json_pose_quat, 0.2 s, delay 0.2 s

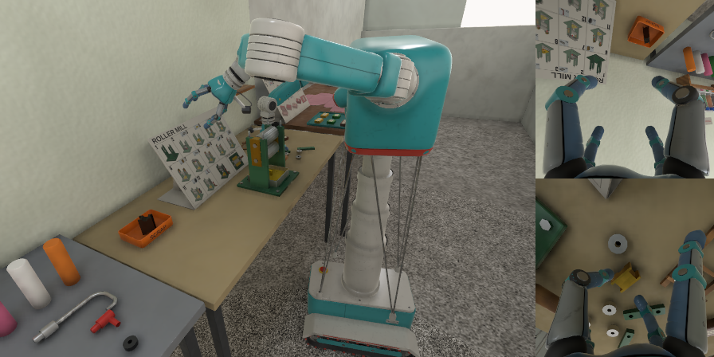R 467 -261 49, 1 1 -100, -24 -97 -1, 44, tips 0 -29 123, 92 0 112, 0 29 123, -92 0 112. L 545 237 382, 77 10 -63, -53 66 -54, 96, tips 0 55 123, 55 0 123, 0 -55 123, -55 0 123. Base. Camera 152 1015 619, 22 -84 -49, -97 -22 -6
{"right": {"position": [0.467, -0.261, 0.049], "rotation": [0.005, -0.993, 0.120, -0.005], "gripper": 0.044, "thumb": [0.000, -0.029, 0.123], "index": [0.092, 0.000, 0.112], "middle": [0.000, 0.029, 0.123], "ring": [-0.092, 0.000, 0.112]}, "left": {"position": [0.545, 0.237, 0.382], "rotation": [0.407, -0.392, 0.814, -0.136], "gripper": 0.096, "thumb": [0.000, 0.055, 0.123], "index": [0.055, 0.000, 0.123], "middle": [0.000, -0.055, 0.123], "ring": [-0.055, 0.000, 0.123]}, "base": [0.000, 0.000, 0.000]}

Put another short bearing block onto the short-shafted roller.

{"right": {"position": [0.468, -0.262, 0.024], "rotation": [0.005, -0.992, 0.128, -0.004], "gripper": 0.034, "thumb": [0.000, -0.023, 0.121], "index": [0.095, 0.000, 0.109], "middle": [0.000, 0.021, 0.121], "ring": [-0.095, 0.000, 0.109]}, "left": {"position": [0.546, 0.237, 0.381], "gripper": 0.097, "ring": [-0.056, 0.000, 0.123]}}
